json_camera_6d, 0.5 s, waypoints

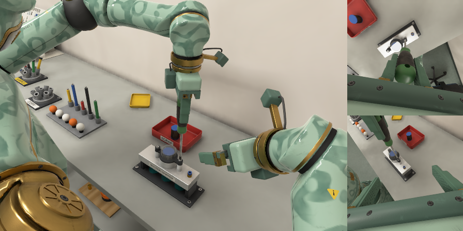R 116 73 512, -31 13 94, 93 -18 33, 110. L 22 -5 606, -4 82 57, 13 57 -81, 32. Base. Camera 614, 5 -82 -57
{"right": {"position": [0.116, 0.073, 0.512], "rotation": [-0.210, -0.975, 0.069, 0.926, -0.176, 0.335], "gripper": 0.110}, "left": {"position": [0.022, -0.005, 0.606], "rotation": [0.990, -0.039, 0.133, 0.131, 0.573, -0.809], "gripper": 0.032}, "base": [0.000, 0.000, 0.000]}

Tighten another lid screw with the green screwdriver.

{"right": {"position": [0.116, 0.073, 0.512], "rotation": [-0.210, -0.975, 0.069, 0.926, -0.176, 0.335], "gripper": 0.110}, "left": {"position": [0.022, -0.004, 0.610], "rotation": [0.544, 0.503, -0.672, -0.838, 0.282, -0.467], "gripper": 0.022}, "base": [0.000, 0.000, 0.000]}
